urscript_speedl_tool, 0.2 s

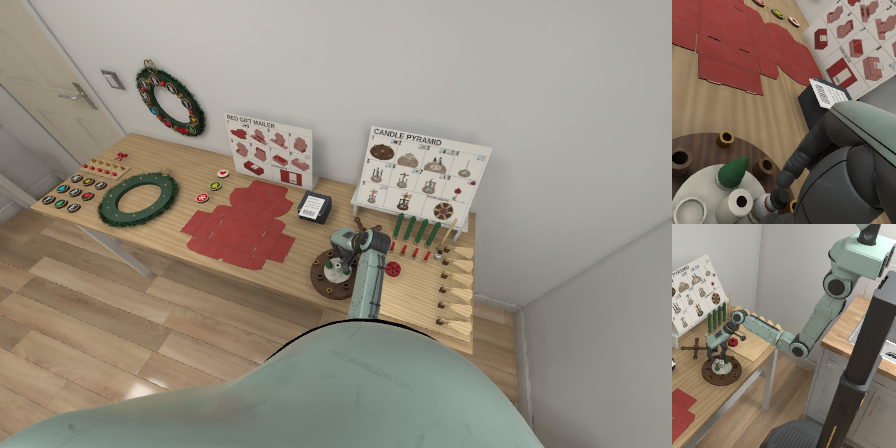R 20 856 492, -1 100 2, -60 -2 80, 18, tips 19 29 149, 20 79 150, 8 53 79, -14 49 72. Base. Camera 936, 0 80 60, 100 0 0

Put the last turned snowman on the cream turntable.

speedl(in_tool([0.000, 0.001, -0.034, 0.00, 0.00, 0.00]), a=5)
rq_move(216)
set_thumb([0.000, 0.006, 0.000])
set_index([0.000, 0.000, 0.000])
set_middle([0.000, -0.002, 0.019])
set_ring([-0.004, -0.001, 0.015])
set_base([0.000, 0.000, 0.00])
